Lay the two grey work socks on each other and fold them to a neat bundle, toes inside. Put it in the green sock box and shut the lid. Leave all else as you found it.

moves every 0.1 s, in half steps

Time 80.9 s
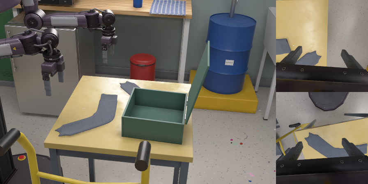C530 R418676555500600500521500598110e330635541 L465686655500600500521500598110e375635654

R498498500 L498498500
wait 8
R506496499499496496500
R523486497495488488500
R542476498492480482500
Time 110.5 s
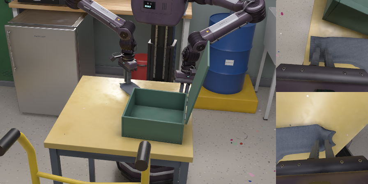C530 R491712639500600500444500583021e428605650 L559712602489597480401488498019e632606622

R492502515500500500512 L514500503500500500514
R490500514 L514498501500500500500
R490498514 L514498503e505492505
R491498510 L510498502
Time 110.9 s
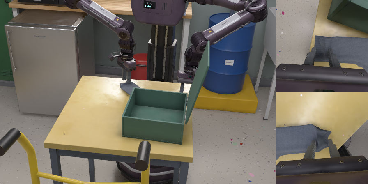C530 R489713642500600500444500583033e426605651 L562713602489597480401489498033e634606624

R494500507 L506498501
R497500505
R499498504
hold
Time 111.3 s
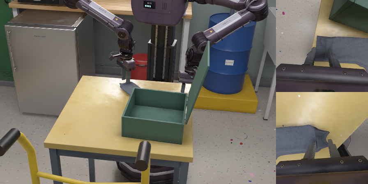C530 R489712643500600500444500583033e426605652 L564712602489597480401489498033e635605624

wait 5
L499498504
hold
hold
hold
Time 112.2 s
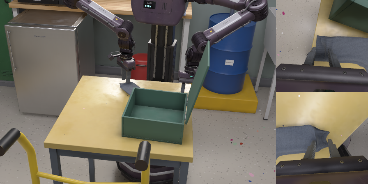C530 R489712643500600500444500583033e426605652 L563712602489597480401489498033e635605624

R500490502 L500488502500500500503
R499476504500500500504 L498476501500500500514
R492460506e492468506 L494462501500502498500
R484448508500500500506 L485452503503504497523
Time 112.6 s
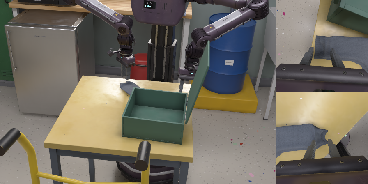C530 R488706643500600500444500583033e425601653 L563706602490598481401489499053e635604625

R465444516 L465456502505508495500
R449448525 L444466501510512494500
R433458531 L430476500513516491500
R424468535 L424484500515518489500e402486439
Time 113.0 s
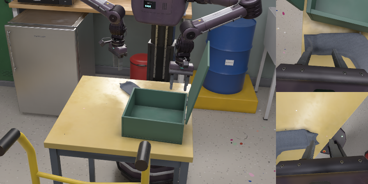C530 R478696648500600500444500583039e414594665 L552700602493599488400493506056e624600616

R426476536498498500500 L424488500515518489500e395486448
R432482535e456496598 L430490500513518491500
R450488529 L448494502510514492500
R469492517 L467496502505508495500
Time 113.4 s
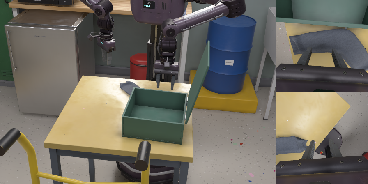C530 R462692655501600499443501582039e404592687 L536698602500600499402500519056e604597607

R488498507 L487500501502504499500
hold
hold
hold
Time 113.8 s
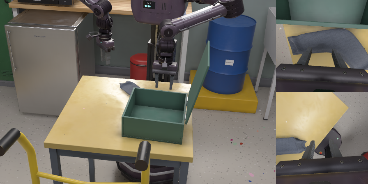C530 R461692655500600499443501583039e403593689 L535698601500600500402500520056e602598606

hold
hold
hold
L504500501
hold
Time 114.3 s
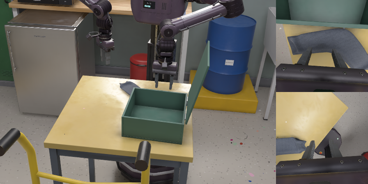C530 R461692655500600499444501583039e403593689 L535698601500600500402500520056e602598606

hold
hold
L501518502
L501540502
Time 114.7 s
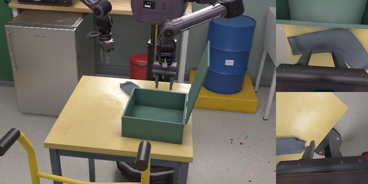C530 R461692655500600499444501583039e403593689 L535699601500600500402500520056e602598606

L504558501
L506566501502498500500
L504554501
L502536500
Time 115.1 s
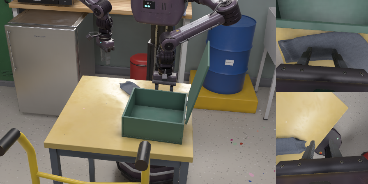C530 R461692655500600499444501583039e403593689 L536713601500600501402500520056e599606606

L501522502
L501512502
L501506502
hold
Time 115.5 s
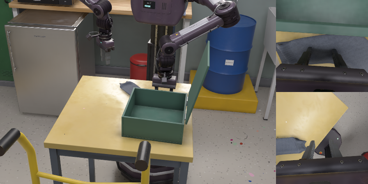C530 R461692656500600499444501583039e403593689 L536716601500600501402500520056e599608606

hold
L497504503500500500490
L493504504500500500490
L490504506500500500490
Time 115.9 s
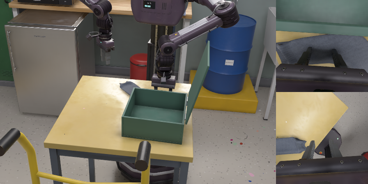C530 R461692655500600499444501583039e403593689 L535716602500600500402500520053e598608606

L488504505
L491504504500500500490
L491504504500500500490
L491504504500500500490
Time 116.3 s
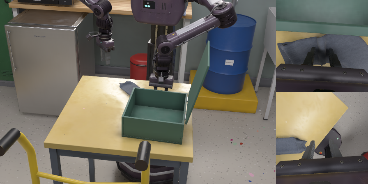C530 R461692656500600499444501583039e403593689 L532716602500600500402500520030e595608605

L490504506500500500490
L492504506500500500490
L490504506500500500490
L495504503500500500490
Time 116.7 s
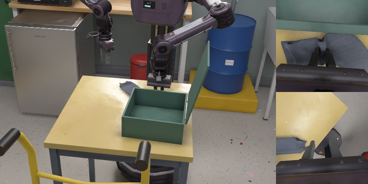C530 R461692655500600499444501583039e403593689 L530716603500600500402500520017e593609605

L497504503502500500491
L500504502502500500495
L501504502500500500495
L501504502
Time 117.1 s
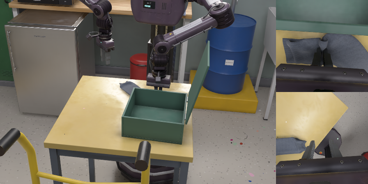C530 R461692656500600499444501583039e403593689 L529716603500600500402500520007e593609605

hold
hold
L501492502
L499480504
L497462503500500502500
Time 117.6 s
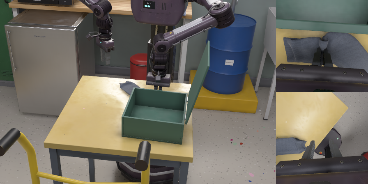C530 R461692655500600499444501583039e403593689 L529714603500600500402500520007e593608605

R501498502 L495448505
L490440506
L486436509
L477434511
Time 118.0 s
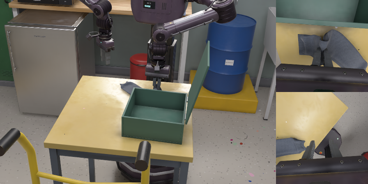C530 R461692655500600499444501583039e403593689 L527703604500600500402500520007e594602605

L468436513e467454498
L461442517e457444500
L454448522e450446502
L447456524e443458505
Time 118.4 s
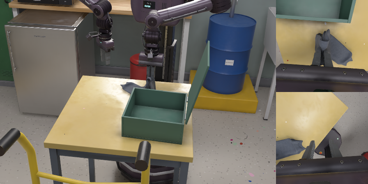C530 R461692655500600499444501583039e403593689 L519690607500600500402500520007e586591605

L445466524e441472506
L454480520
L468490515
L486496509
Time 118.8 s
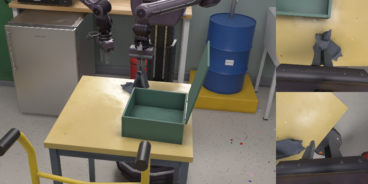C530 R461692656501600499444501583039e403593689 L508684611500600500402500520007e576587606

hold
hold
hold
hold
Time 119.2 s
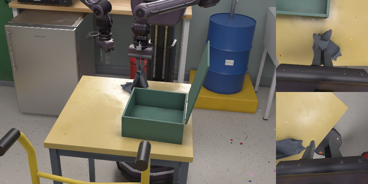C530 R461692655500600499444501583039e403593689 L506684612500600500402500520007e575587606

hold
hold
L488500507
L474500512
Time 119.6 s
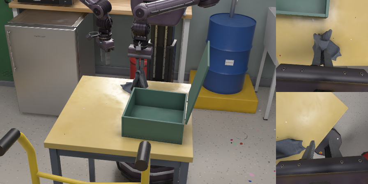C530 R461692655500600499444501583039e403593689 L505684612500600500402500520007e574587606

L472506514
L479516509
L504528499
L531536489
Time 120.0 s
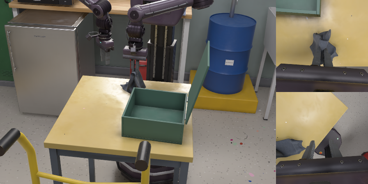C530 R461692656501600499444501583039e403593689 L501688614500600500402500520007e569590606

L549540485
L554540482
L552542482
L551540484
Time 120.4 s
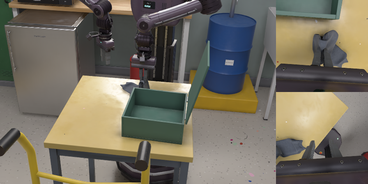C530 R461692655500600499444501583039e403593689 L512697609500600500402500520007e578594604

L549540485e527512498
L547540483e529514499
L545538484e529516499
L543536486500498500505
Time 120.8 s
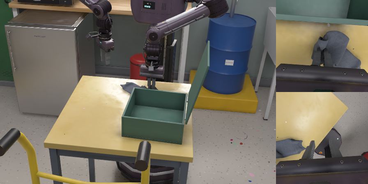C530 R461692655501600499444501583039e403593690 L522706606500600500402500520007e585598604

L538530487
R501500502 L535524490498500500520
L529514492
L526506496500500500534
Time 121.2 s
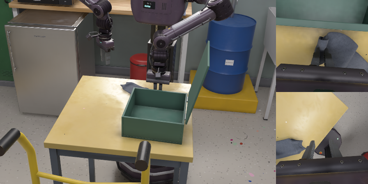C530 R461692655500600499444501583039e403593690 L528711603500600500402500519010e590600604

L521500497
L519498496500500500517
L519498498
L517498498
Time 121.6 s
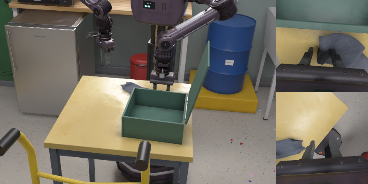C530 R461692655501600499444501583039e403593690 L533712602500600500402500519049e594599605

L515498499
L512498501
hold
L502498500
